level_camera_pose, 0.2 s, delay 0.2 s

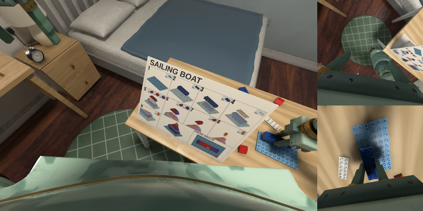R 501 516 109, 0 100 -1, -47 -1 -88, 31. L -312 185 283, 1 100 0, 100 -1 -5, 110. Base. Camera 565, 0 89 46, 100 0 0
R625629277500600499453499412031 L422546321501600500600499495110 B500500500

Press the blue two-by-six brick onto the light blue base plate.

R628632269499600499453499412000
